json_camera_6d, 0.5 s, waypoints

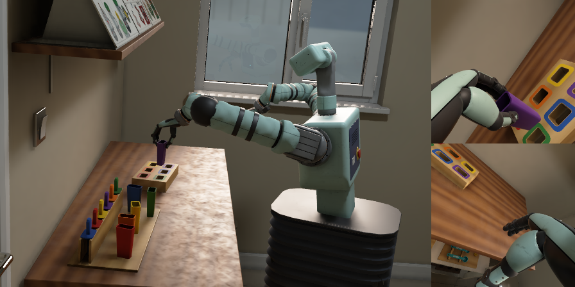R 116 -40 2234, -8 96 26, -93 -17 33, 81, tips 13 -10 103, 18 89 104, 3 90 105. L -190 3 2007, -22 94 26, 95 27 -16, 20, tips 13 -24 104, 20 -56 105, 6 -57 105. Base. Camera 691, 8 -96 -26
{"right": {"position": [0.116, -0.040, 2.234], "rotation": [-0.364, 0.211, -0.907, -0.928, -0.165, 0.334], "gripper": 0.081, "thumb": [0.013, -0.010, 0.103], "index": [0.018, 0.089, 0.104], "middle": [0.003, 0.090, 0.105]}, "left": {"position": [-0.190, 0.003, 2.007], "rotation": [0.217, -0.212, 0.953, 0.951, 0.268, -0.157], "gripper": 0.020, "thumb": [0.013, -0.024, 0.104], "index": [0.020, -0.056, 0.105], "middle": [0.006, -0.057, 0.105]}, "base": [0.000, 0.000, 0.000]}

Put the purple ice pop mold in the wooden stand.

{"right": {"position": [0.117, -0.040, 2.235], "rotation": [-0.364, 0.210, -0.907, -0.928, -0.166, 0.333], "gripper": 0.081, "thumb": [0.013, -0.010, 0.103], "index": [0.018, 0.089, 0.104], "middle": [0.003, 0.090, 0.105]}, "left": {"position": [-0.172, -0.004, 2.112], "rotation": [0.136, -0.226, 0.965, 0.964, 0.254, -0.076], "gripper": 0.006, "thumb": [0.014, -0.037, 0.100], "index": [0.019, -0.049, 0.103], "middle": [0.005, -0.051, 0.103]}, "base": [0.000, 0.000, -0.001]}
